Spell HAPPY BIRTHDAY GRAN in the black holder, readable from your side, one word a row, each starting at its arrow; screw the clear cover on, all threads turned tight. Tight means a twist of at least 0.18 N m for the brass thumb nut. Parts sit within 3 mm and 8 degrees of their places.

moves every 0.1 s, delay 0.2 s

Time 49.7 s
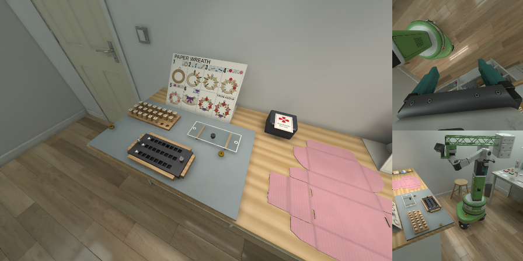C546 R386552188500600500435500576094e446529238 E550546

hold
R500498500
R500494500e500494500
R500488500e500488501
R500482500e500482500
R500478500e500479500
R500474500e499476499
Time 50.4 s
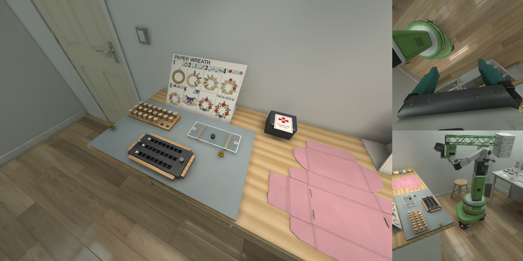C546 R386550188500600500435500576094e446525238 E550546

R500475499e499477499
R500478499e500479500
R500479500e500479500
R500478500e500478500
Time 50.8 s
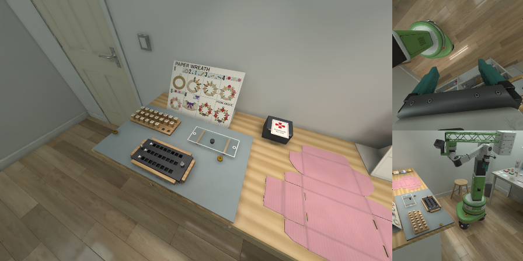C546 R383551187500600500436500577094e443527236 E550546

R500480500e500480500
R500482500e500483500
R500481500e500481500
R501482499e501481501
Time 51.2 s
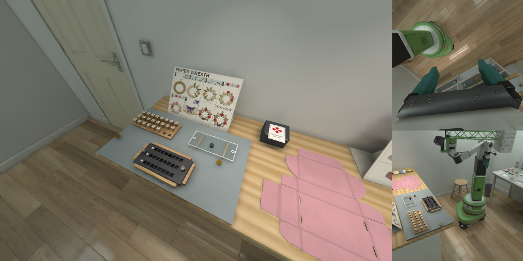C546 R378551186500600500435500576094e438527236 E550546

R501480500e501480501
R500479500e500480500
R500477500e500478500
R500476499e500477500
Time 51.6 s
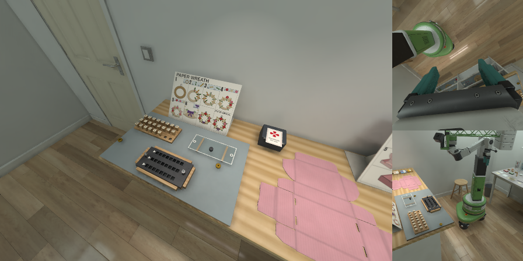C546 R382550186500600500435500576094e442526236 E550546

R500475500e500476500
R500476500e500476500
R500478500e500477501
R500480500e501478501
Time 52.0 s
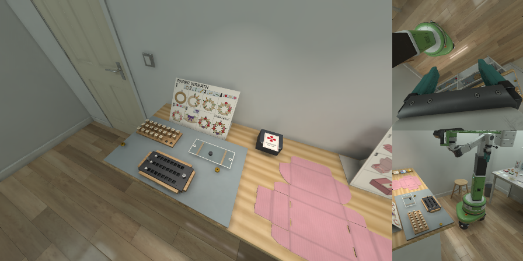C546 R377553190500600500436500577094e438529240 E550546

R500483500e500481501
R500488500e500487501
R500494500
hold
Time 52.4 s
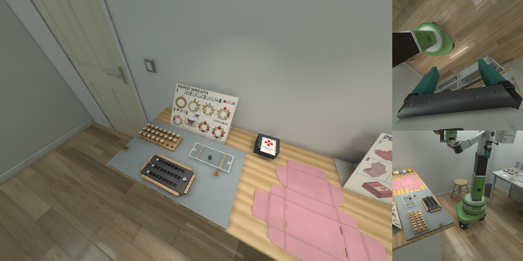C546 R379551187500600500436500577094e440527236 E550546

hold
hold
hold
hold
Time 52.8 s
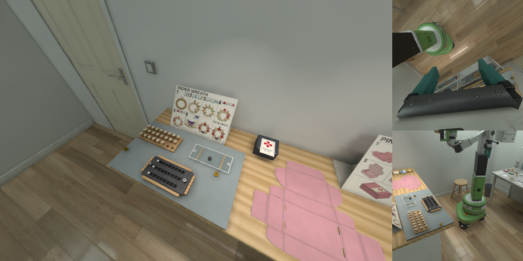C546 R380553188500600500436500577094e441529237 E550546

B500502501
B501506503
B502512506
B503518509
B503523512
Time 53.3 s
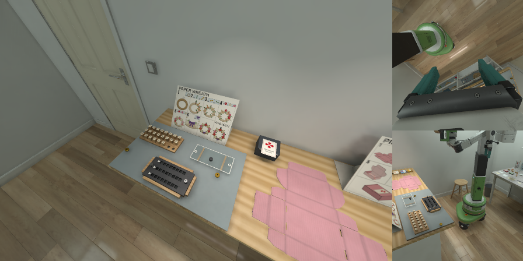C546 R377553190500600500436500577094e437530240 E550546

B503527515
B504532517
B505537520
B506541522
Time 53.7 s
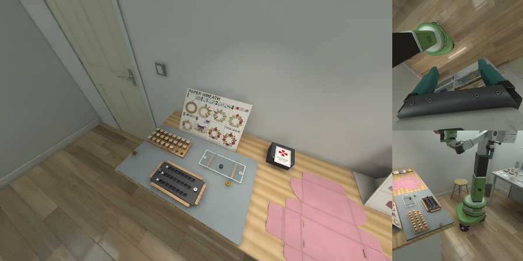C546 R377553189500600500435500576094e437530240 E550546

B506544523
B506547525
B506550526
B506552527
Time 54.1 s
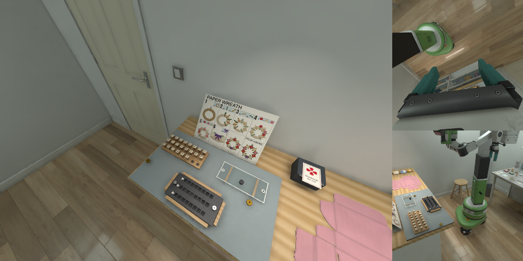C546 R376554189500600500434500575094e436531240 E550546

B506553528
B507554529
B507554529
B507554529
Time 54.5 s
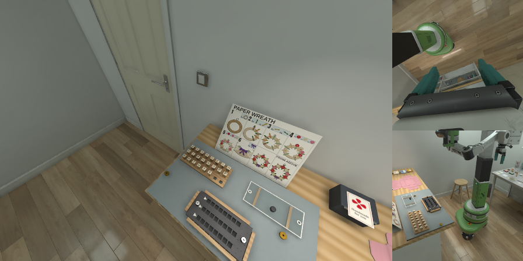C546 R377554191500600500434500575094e436531242 E550546

B507554528
B506552527
B506550526
B506548526
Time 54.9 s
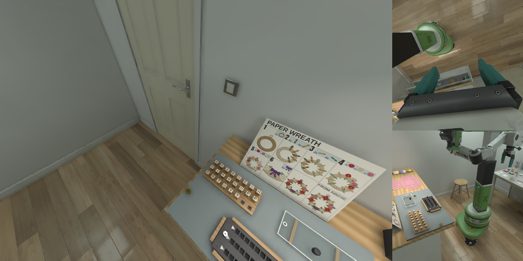C546 R375558192500600500434500575094e435535243 E550546

B506545524
B505541522
B505537520
B505533518
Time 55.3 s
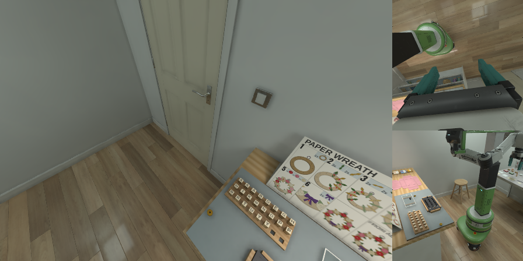C546 R375558192500600500435500576094e435534242 E550546

B504529515
B503524512
B502519510
B502513507
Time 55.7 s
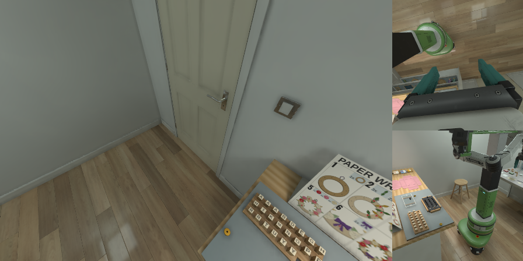C546 R378554190500600500436500577094e438530240 E550546

B501508504
hold
hold
hold
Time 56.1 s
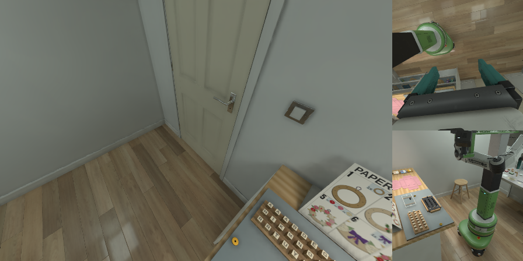C546 R380553187500600500435500576094e440530237 E550546

hold
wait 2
E497501
E480504
E453510
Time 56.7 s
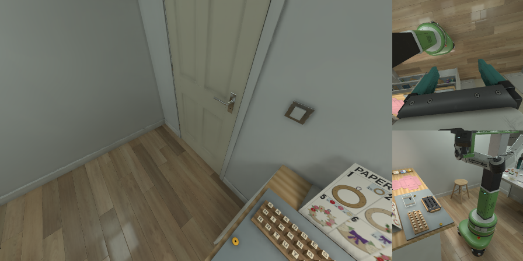C546 R380553187500600500435500576094e441530237 E550546

E420517
E390524
E367529
E354531
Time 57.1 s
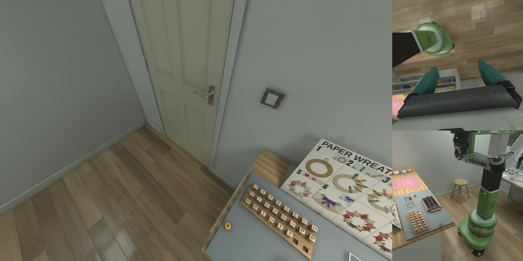C548 R388553170500600500424500565094e439529228 E534550

E352531
E362529
E383525
E413519
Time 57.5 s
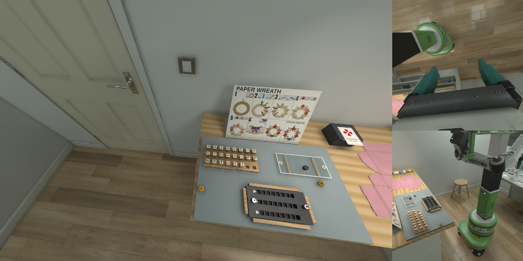C555 R444550121500600500401500511094e454527198 E498557

E448511
hold
hold
hold
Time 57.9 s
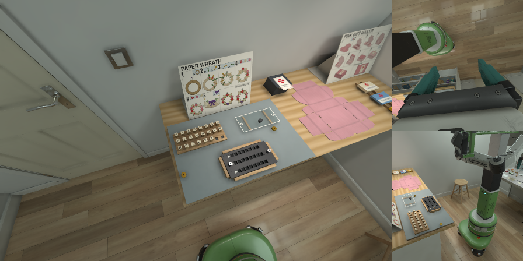C560 R496552108500600500405500468094e472529182 E480561

hold
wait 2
R494504504500504500460e496495507
R487509508500510500460e491499515
R475517516500518500460
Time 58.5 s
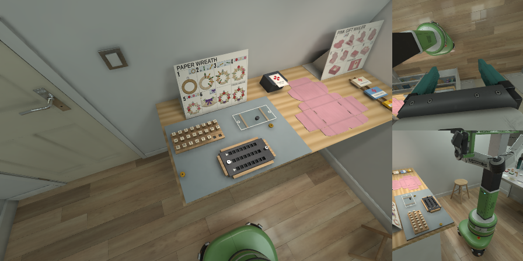C561 R499547109500600500406500465094e472523184 E480561

R467523521500523500460e489526527
R461527525500527500460e489528531
R461528526500529500460
R461527528500529500462
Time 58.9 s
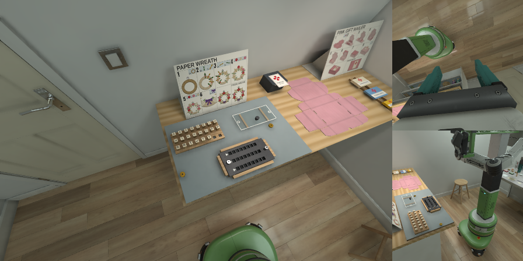C561 R488554116500600500400500491070e467530195 E480561

R462527530500529500500e491512540
R463527532500529500500e492506542
R464526534500529501500e493500543
R466525535500529500500e495499543
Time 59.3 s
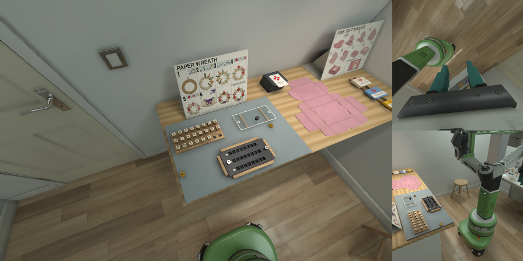C561 R472566128501600500406501533034e464536211 E480561

R467525536500529500500e497497544
R468525537500529500500e499498541
R470525539500528501500e501500540
R471524541500528500500
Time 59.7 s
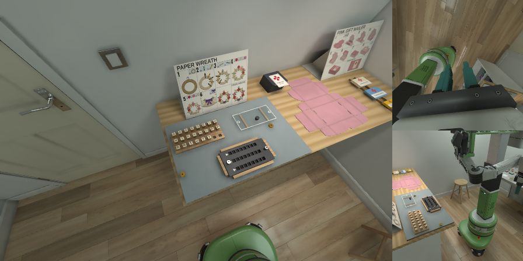C561 R457577142501600500427501569028e462535228 E480561

R472523542500529500500
R474524543500529500500
R476523544501529500500
R478522545501529500500e512514535
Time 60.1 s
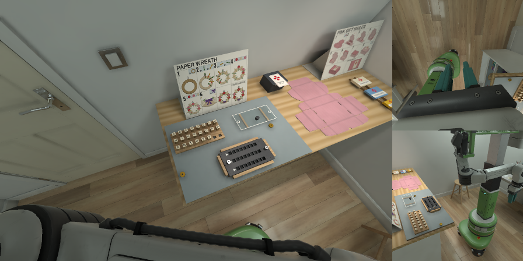C561 R445587159500600499461501592028e465541244 E480561

R479522546500529501500e513513534
R481522547500529501500
R483521548500529500500
R485520549500528500500
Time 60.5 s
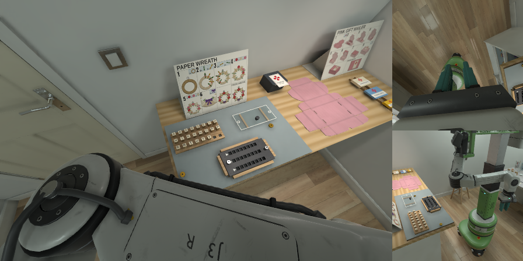C561 R436596178500600500502500600028e470547259 E480561

R487520550500528500500
R490520551501529500500
R491519551501529500500e522512528
R493518552500529500500e523511527
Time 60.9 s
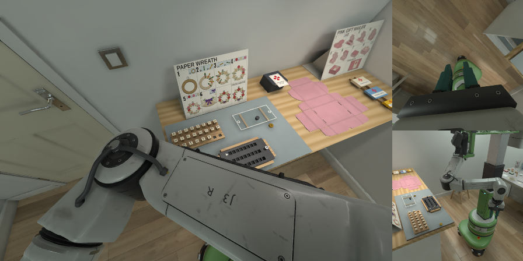C561 R430605198500600499542501591028e479554271 E480561

R495518552500529500500
R499518552500529500500
R500517552501528500500
R502516553501528500500
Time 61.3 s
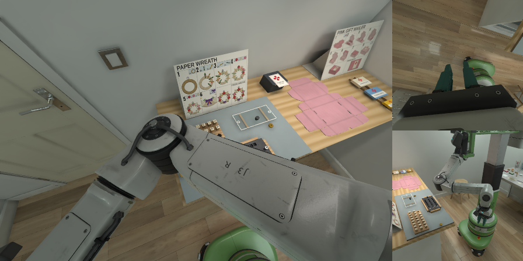C561 R427613220500600499576500565028e489560282 E480561

R504515553500529500500
R507515553500529500500e531511520
R510514553500529500500
R512513552501529500500
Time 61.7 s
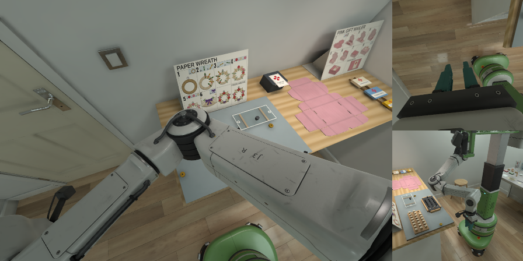C561 R428619242500600499596500529028e501566290 E480561

R514513552501529500500
R516512551501529500500
R519512551500528500500
R521511550500528500500
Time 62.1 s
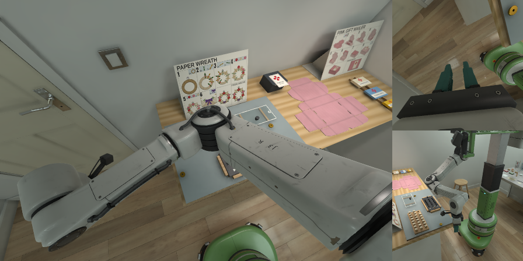C561 R433625263500600500599500487028e514571296 E480561

R523510550500529500500e532509509
R525509548500529500500e532508508
R527508547501529500500
R530507546501529500500
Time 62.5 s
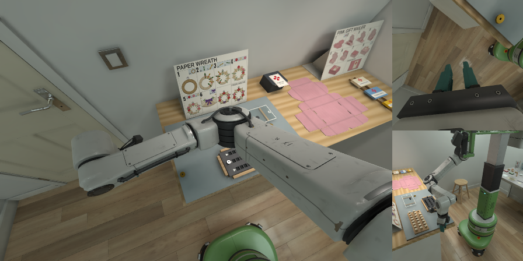C561 R442630284500600499586500448028e528575300 E480561

R532506545500529500500
R534505544500529500500
R536505541500527500500
R537506539500520500500e531504501
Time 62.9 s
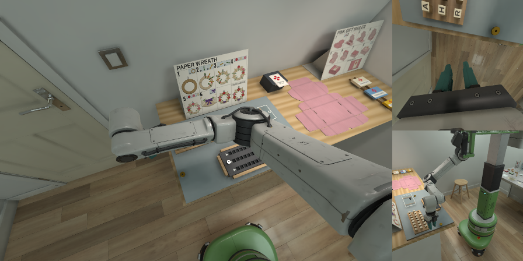C561 R454632303499600500557500418028e542580300 E480561

R536508536500511499500
R530515530
R521521521501501500500
R512524511
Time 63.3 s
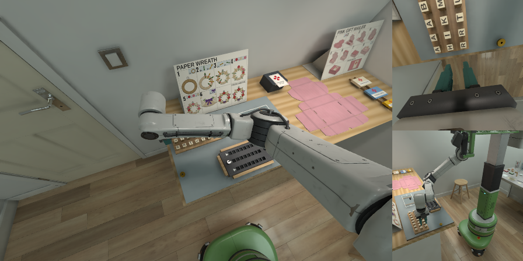C561 R469636319500600499535500406028e553581300 E480561

R506521505
R502516502
R501510500
R500505500500500500500
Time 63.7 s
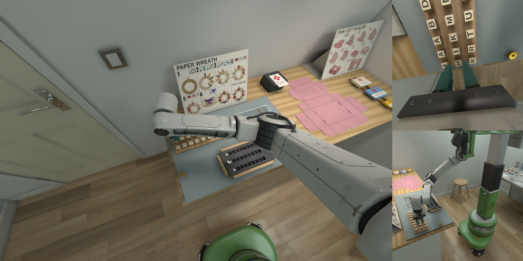C561 R473645324500600500535500406028e555584298 E480561

hold
hold
hold
hold
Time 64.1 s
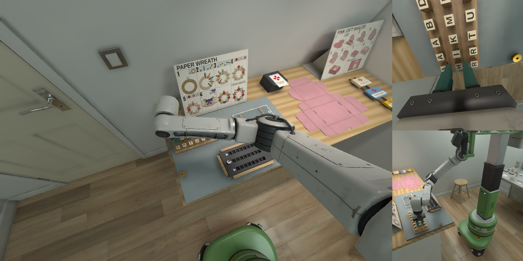C561 R473647324500600500535500406028e555584297 E480561

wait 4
R500506499
R500512498
R500515498
R500514499
R500510499
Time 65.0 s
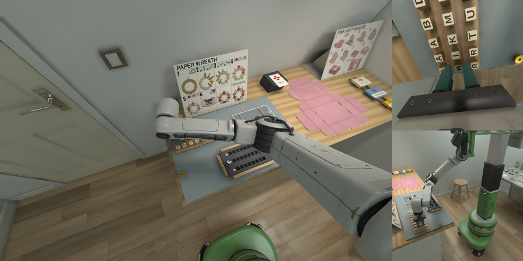C561 R473651324500600500535500406028e554585296 E480561

R500506499
R500502500
hold
hold
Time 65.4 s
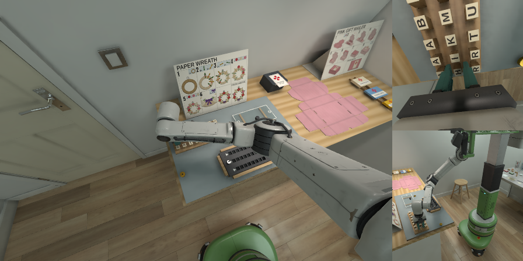C561 R473654323500600500535500406028e554586295 E480561

R500499500500500500482
hold
hold
hold
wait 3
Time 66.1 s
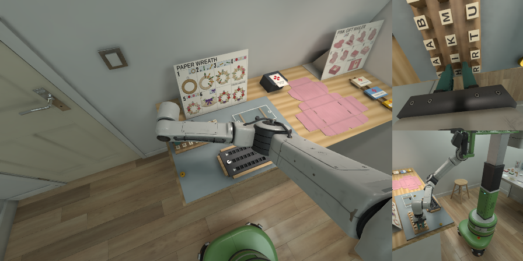C561 R473654323500600500535500406018e554586295 E480561

hold
R500499500
R500491500
R501481499e504492506
R506466498
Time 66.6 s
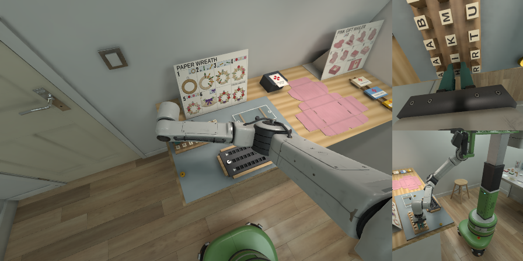C561 R473653323500600500535500406017e554586296 E480561

R514458497
R531464493
R546478490
R555491487e551506484
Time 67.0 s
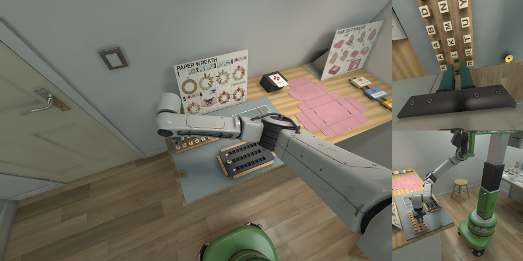C561 R480639322499600501535501406017e562584298 E480561

R558497486e552505480
R559500486e552505476
R558501486e551503473
R558501486
